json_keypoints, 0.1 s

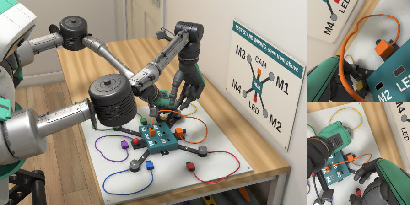R 581 -44 168, -51 -33 -80, 70 39 -61, 31, tips 15 24 124, 24 69 126, 6 70 125, -10 41 66, -21 39 59. L 594 106 15, -1 35 -94, -100 -4 -1, 6, tips 15 -32 124, 15 -63 126, 6 -44 72, -10 -40 63, -21 -40 58. Base. Camera 211 -981 779, 26 82 -52, 95 -31 0
{"right": {"points": [642.9, -4.9, 263.1, 563.8, -53.7, 183.1, 599.1, -34.1, 152.3], "thumb": [14.9, 24.0, 124.3], "index": [24.1, 69.5, 125.5], "middle": [6.0, 70.0, 125.4], "ring": [-9.6, 40.5, 65.9], "little": [-21.2, 39.2, 59.4]}, "left": {"points": [594.6, 63.9, 127.8, 581.0, 105.0, 15.1, 606.8, 106.1, 15.4], "thumb": [14.6, -32.3, 124.2], "index": [15.4, -62.5, 125.8], "middle": [6.2, -43.7, 71.6], "ring": [-9.7, -40.2, 63.5], "little": [-21.0, -39.6, 57.6]}, "base": [0.0, 0.0, 0.000]}

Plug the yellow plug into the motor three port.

{"right": {"points": [643.3, -4.8, 262.9, 564.1, -53.7, 182.9, 599.5, -34.1, 152.1], "thumb": [15.0, 23.9, 124.2], "index": [24.0, 69.6, 125.5], "middle": [6.0, 70.1, 125.4], "ring": [-9.7, 40.6, 65.6], "little": [-20.6, 38.6, 59.3]}, "left": {"points": [594.4, 64.0, 125.2, 583.0, 105.3, 12.7, 603.0, 106.1, 12.7], "thumb": [17.6, -53.6, 116.5], "index": [19.2, -40.6, 117.8], "middle": [6.2, -43.7, 68.2], "ring": [-9.7, -40.2, 60.1], "little": [-20.5, -39.7, 55.2]}, "base": [0.0, -0.1, 0.000]}
